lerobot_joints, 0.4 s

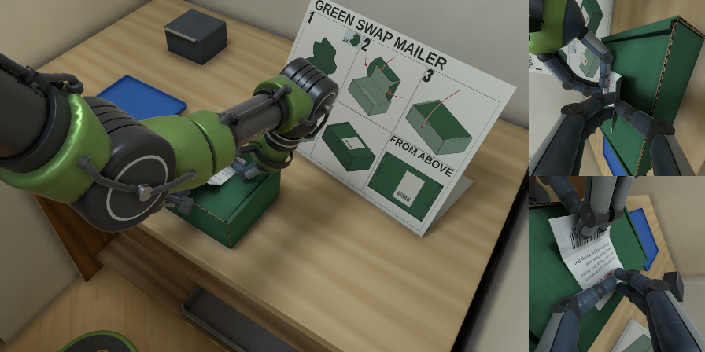R joints -7 22 55 13 -94 -81, 523 -34 99, -18 77 -61, 26 64 73, 0, tips 0 -9 142, 12 4 147, -12 5 147. L joints -54 -2 87 -16 -78 68, 441 -45 106, 82 16 -54, -53 -11 -84, 0, tips 0 4 143, 12 -6 146, -12 -7 146. Torso joints 840. Base. Camera 164 -521 724, 45 48 -75, 73 -68 0
{"right_j1.pos": -6.8, "right_j2.pos": 22.1, "right_j3.pos": 55.4, "right_j4.pos": 12.6, "right_j5.pos": -93.9, "right_j6.pos": -80.8, "right_grip.pos": 0, "right_thumb_x.pos": 0.0, "right_thumb_y.pos": -9.2, "right_thumb_z.pos": 142.5, "right_index_x.pos": 11.5, "right_index_y.pos": 4.2, "right_index_z.pos": 146.8, "right_middle_x.pos": -11.5, "right_middle_y.pos": 4.5, "right_middle_z.pos": 146.5, "left_j1.pos": -54.1, "left_j2.pos": -1.8, "left_j3.pos": 86.6, "left_j4.pos": -15.9, "left_j5.pos": -77.8, "left_j6.pos": 67.9, "left_grip.pos": 0, "left_thumb_x.pos": 0.0, "left_thumb_y.pos": 4.0, "left_thumb_z.pos": 143.1, "left_index_x.pos": 11.5, "left_index_y.pos": -6.4, "left_index_z.pos": 146.1, "left_middle_x.pos": -11.5, "left_middle_y.pos": -6.7, "left_middle_z.pos": 145.8, "t1.pos": 840.1, "forward.pos": 0.0, "left.pos": 0.0, "turn_left.pos": 0.0}

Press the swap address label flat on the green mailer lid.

{"right_j1.pos": -6.8, "right_j2.pos": 23.1, "right_j3.pos": 51.9, "right_j4.pos": 12.5, "right_j5.pos": -91.5, "right_j6.pos": -81.3, "right_grip.pos": 0, "right_thumb_x.pos": 0.0, "right_thumb_y.pos": 12.1, "right_thumb_z.pos": 131.3, "right_index_x.pos": 11.5, "right_index_y.pos": -13.5, "right_index_z.pos": 136.3, "right_middle_x.pos": -11.5, "right_middle_y.pos": -14.5, "right_middle_z.pos": 135.9, "left_j1.pos": -53.8, "left_j2.pos": -1.7, "left_j3.pos": 86.4, "left_j4.pos": -15.6, "left_j5.pos": -77.7, "left_j6.pos": 67.5, "left_grip.pos": 0, "left_thumb_x.pos": 0.0, "left_thumb_y.pos": -19.6, "left_thumb_z.pos": 128.5, "left_index_x.pos": 11.5, "left_index_y.pos": 21.4, "left_index_z.pos": 129.1, "left_middle_x.pos": -11.5, "left_middle_y.pos": 19.3, "left_middle_z.pos": 129.9, "t1.pos": 839.5, "forward.pos": 0.0, "left.pos": 0.0, "turn_left.pos": 0.0}
